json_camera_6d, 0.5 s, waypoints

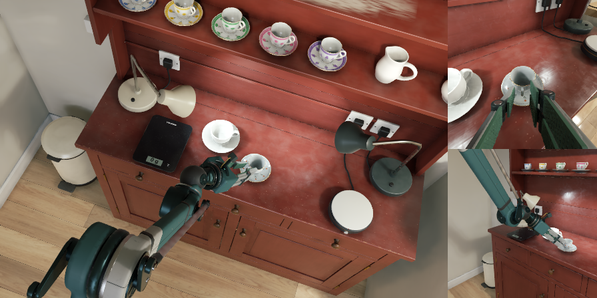R 76 76 1575, 56 -5 83, 58 74 -35, 34. Camera 1475, 8 -48 -88
{"arm": {"position": [0.076, 0.076, 1.575], "rotation": [0.590, -0.676, -0.442, 0.582, 0.735, -0.347], "gripper": 0.034}}

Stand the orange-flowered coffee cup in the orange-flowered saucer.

{"arm": {"position": [0.036, 0.074, 1.504], "rotation": [0.590, -0.676, -0.441, 0.582, 0.735, -0.347], "gripper": 0.070}}
